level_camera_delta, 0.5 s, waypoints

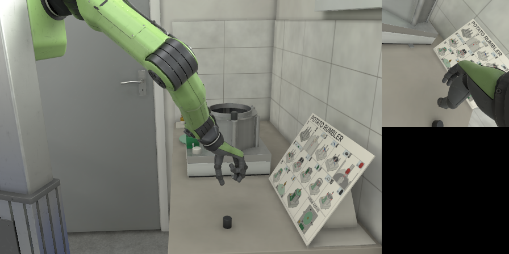R 115 486 997, 5 99 -11, 88 1 47, 42, tips 14 18 124, 24 75 125, 6 76 126, -10 40 66. Base. Camera 1360, -1 30 95, 100 2 0

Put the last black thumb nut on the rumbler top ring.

R483543412505497518501t500499500i500500500m500500500r500500500
